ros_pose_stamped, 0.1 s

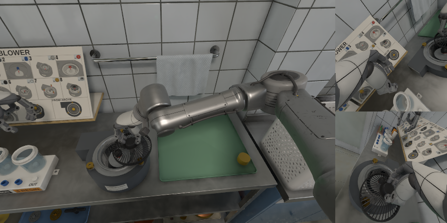R 507 104 173, -1 -1 -100, 35 94 -1, 34, tips 14 23 134, 25 72 135, 7 76 137, -11 47 60. L 530 437 278, 0 0 -100, -94 34 0, 40, tips 14 -22 134, 25 -79 135, 7 -79 135, -11 -43 71. Base. Camera 138 -5 662, 72 -7 -69, -9 -100 0
right_pose: {position: {x: 0.5075, y: 0.1035, z: 0.1731}, orientation: {x: -0.176, y: -0.984, z: 0.004, w: 0.004}}
right_gripper: {position: 0.0343}
right_thumb: {thumb_x: 0.0141, thumb_y: 0.0232, thumb_z: 0.1339}
right_index: {index_x: 0.0255, index_y: 0.0718, index_z: 0.1353}
right_middle: {middle_x: 0.0067, middle_y: 0.0756, middle_z: 0.1366}
right_ring: {ring_x: -0.0107, ring_y: 0.0470, ring_z: 0.0602}
left_pose: {position: {x: 0.5302, y: 0.4375, z: 0.2779}, orientation: {x: -0.574, y: 0.819, z: 0.000, w: 0.000}}
left_gripper: {position: 0.0402}
left_thumb: {thumb_x: 0.0140, thumb_y: -0.0224, thumb_z: 0.1337}
left_index: {index_x: 0.0252, index_y: -0.0788, index_z: 0.1350}
left_middle: {middle_x: 0.0069, middle_y: -0.0788, middle_z: 0.1351}
left_ring: {ring_x: -0.0110, ring_y: -0.0431, ring_z: 0.0714}
base: {forward: 0.0000, left: 0.0000, turn_left: 0.000}

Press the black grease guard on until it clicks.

right_pose: {position: {x: 0.5093, y: 0.1439, z: 0.1723}, orientation: {x: -0.203, y: -0.979, z: -0.001, w: 0.001}}
right_gripper: {position: 0.0194}
right_thumb: {thumb_x: 0.0158, thumb_y: 0.0496, thumb_z: 0.1267}
right_index: {index_x: 0.0245, index_y: 0.0602, index_z: 0.1313}
right_middle: {middle_x: 0.0064, middle_y: 0.0586, middle_z: 0.1303}
right_ring: {ring_x: -0.0107, ring_y: 0.0463, ring_z: 0.0603}
left_pose: {position: {x: 0.5302, y: 0.4373, z: 0.2779}, orientation: {x: -0.574, y: 0.819, z: -0.001, w: 0.000}}
left_gripper: {position: 0.0406}
left_thumb: {thumb_x: 0.0143, thumb_y: -0.0224, thumb_z: 0.1336}
left_middle: {middle_x: 0.0069, middle_y: -0.0787, middle_z: 0.1351}
left_ring: {ring_x: -0.0110, ring_y: -0.0439, ring_z: 0.0706}
